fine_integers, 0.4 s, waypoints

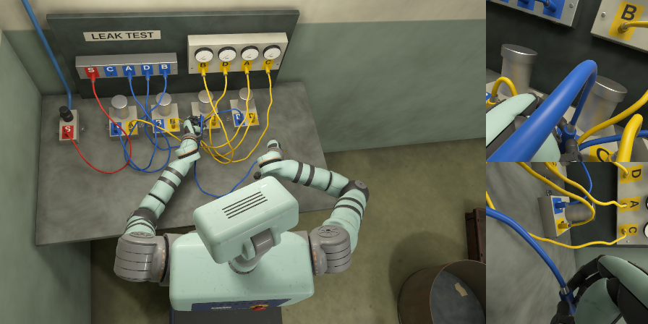R 450 -214 122, 11 -59 -80, 98 18 0, 0, tips 14 28 89, 16 49 91, 5 29 66. L 612 71 62, 59 -66 -47, -73 -68 4, 0, tips 15 -27 89, 16 -49 91, 5 -29 65. Base. Camera -137 129 1340, 41 -15 -90, -5 -99 14
45041,-21448,12152,16608,19913,-5461,0,1420,2828,8906,1590,4864,9118,467,2904,6567,61187,7141,6170,21835,-9125,12916,0,1523,-2749,8919,1567,-4873,9144,453,-2890,6513,0,0,0

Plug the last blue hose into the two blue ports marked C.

45114,-21463,12130,16615,19915,-5467,0,1653,4270,8128,1840,3279,8064,469,2904,6596,61249,7132,5563,21981,-9249,12825,0,1663,-4024,8369,1826,-3475,8250,452,-2936,6458,-16,-27,-1
